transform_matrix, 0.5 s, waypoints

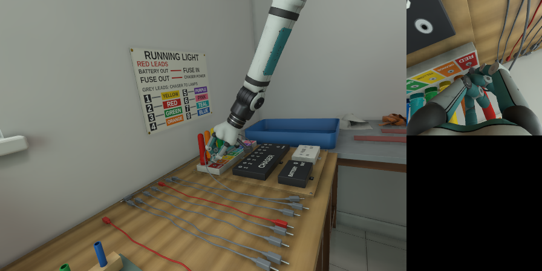R 694 -52 62, 55 20 -81, 76 27 59, 18, tips 0 29 99, 11 0 142, 6 -9 116, -5 -10 116, -11 -1 142. Base. Camera 308 489 319, 59 -77 -24, -80 -58 -13
matrix: -0.335 0.764 0.552 0.694 0.942 0.267 0.203 -0.052 0.007 0.588 -0.809 0.062; gripper: 0.018; thumb: 0.000 0.029 0.099; index: 0.011 0.000 0.142; middle: 0.006 -0.009 0.116; ring: -0.005 -0.010 0.116; little: -0.011 -0.001 0.142
base: 0.000 0.000 0.000

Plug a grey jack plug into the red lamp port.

matrix: -0.336 0.743 0.579 0.690 0.942 0.260 0.212 -0.055 0.007 0.616 -0.787 0.060; gripper: 0.019; thumb: 0.000 0.028 0.100; index: -0.001 -0.001 0.135; middle: -0.005 -0.011 0.106; ring: 0.006 -0.011 0.105; little: 0.001 0.000 0.135
